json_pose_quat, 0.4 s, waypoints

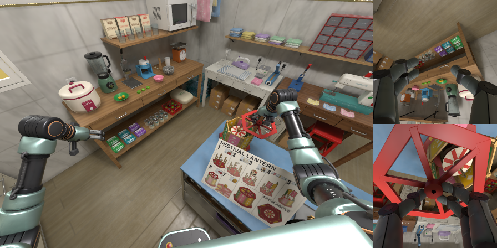R 590 -507 270, 31 -13 -94, 47 88 3, 19, tips 0 -22 145, 12 18 146, -12 10 146. L 563 369 316, 50 0 -87, 0 100 0, 56, tips 0 37 145, 12 -36 146, -12 -36 146. Base. Camera 133 -12 804, 68 -10 -73, -15 -99 0
{"right": {"position": [0.590, -0.507, 0.270], "rotation": [0.168, 0.244, 0.955, -0.027], "gripper": 0.019, "thumb": [0.000, -0.022, 0.145], "index": [0.012, 0.018, 0.146], "middle": [-0.012, 0.010, 0.146]}, "left": {"position": [0.563, 0.369, 0.316], "rotation": [0.258, 0.000, 0.966, -0.001], "gripper": 0.056, "thumb": [0.000, 0.037, 0.145], "index": [0.012, -0.036, 0.146], "middle": [-0.012, -0.036, 0.146]}, "base": [0.000, 0.000, 0.000]}

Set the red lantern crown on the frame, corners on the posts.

{"right": {"position": [0.644, -0.447, 0.257], "rotation": [0.114, 0.231, 0.966, -0.014], "gripper": 0.005, "thumb": [0.000, -0.007, 0.139], "index": [0.012, 0.008, 0.142], "middle": [-0.012, -0.004, 0.140]}, "base": [0.000, 0.000, 0.001]}
